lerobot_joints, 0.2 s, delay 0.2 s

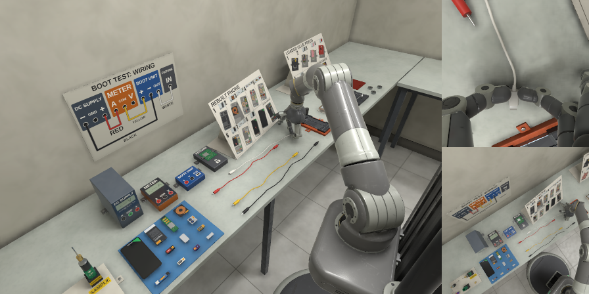R joints 51 53 -7 72 -9 61 -27, 457 -564 832, 3 -4 -100, 66 -75 5, 9, tips 0 -19 157, 30 108 170, 0 13 160, -30 108 170. Torso joints 718. Base. Camera 128 592 1721, 43 -64 -63, -85 -52 -6
{"j1.pos": 50.7, "j2.pos": 53.2, "j3.pos": -7.1, "j4.pos": 72.5, "j5.pos": -8.8, "j6.pos": 60.7, "j7.pos": -27.2, "grip.pos": 6, "thumb_x.pos": 0.0, "thumb_y.pos": -18.5, "thumb_z.pos": 156.9, "index_x.pos": 30.3, "index_y.pos": 108.2, "index_z.pos": 170.0, "middle_x.pos": 0.0, "middle_y.pos": 13.3, "middle_z.pos": 159.5, "ring_x.pos": -30.3, "ring_y.pos": 108.3, "ring_z.pos": 169.7, "t1.pos": 717.6, "forward.pos": 0.0, "left.pos": 0.0, "turn_left.pos": 0.0}

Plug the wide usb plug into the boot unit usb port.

{"j1.pos": 50.5, "j2.pos": 51.0, "j3.pos": -7.5, "j4.pos": 72.1, "j5.pos": -9.8, "j6.pos": 63.9, "j7.pos": -28.1, "grip.pos": 0, "thumb_x.pos": 0.0, "thumb_y.pos": -1.9, "thumb_z.pos": 147.1, "index_x.pos": 30.3, "index_y.pos": 108.3, "index_z.pos": 169.8, "middle_x.pos": 0.0, "middle_y.pos": -12.4, "middle_z.pos": 142.7, "ring_x.pos": -30.3, "ring_y.pos": 99.8, "ring_z.pos": 174.5, "t1.pos": 717.7, "forward.pos": 0.0, "left.pos": 0.0, "turn_left.pos": 0.0}
